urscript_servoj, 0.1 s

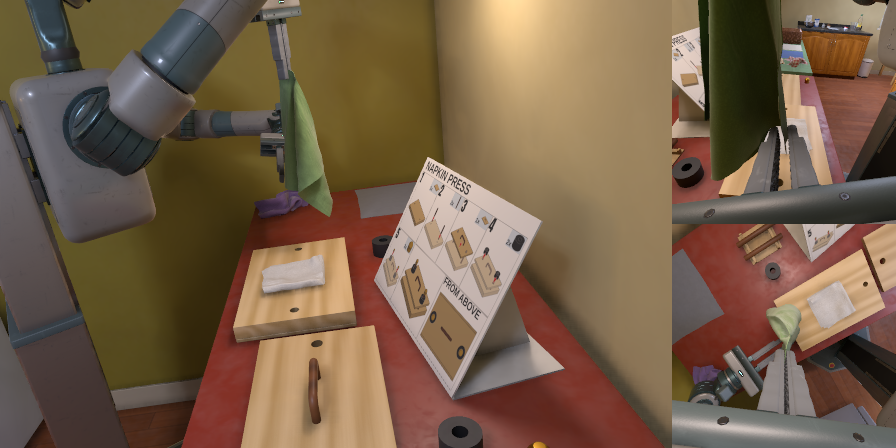R joints 131 16 -101 97 -51 87 -35, 503 -7 462, 0 0 -100, -93 -36 0, 2. L joints 69 42 -81 102 141 -62 -68, 476 23 216, -46 -81 -35, -89 42 20, 12. Torso joints 749. Base. Camera -73 -1126 565, 47 80 -36, 83 -54 -14
servoj([2.2895, 0.2863, -1.7680, 1.6943, -0.8859, 1.5238, -0.6138]) # right
rq_move(251) # right
servoj([1.2073, 0.7356, -1.4069, 1.7783, 2.4623, -1.0871, -1.1879]) # left
rq_move(231) # left
set_torso([0.749])
set_base([0.000, 0.000, 0.0000])

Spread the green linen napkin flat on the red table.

servoj([2.2898, 0.2860, -1.7683, 1.6940, -0.8858, 1.5237, -0.6125]) # right
rq_move(255) # right
servoj([1.2050, 0.7354, -1.4052, 1.7756, 2.4654, -1.0895, -1.1900]) # left
rq_move(255) # left
set_base([0.000, 0.000, 0.0004])
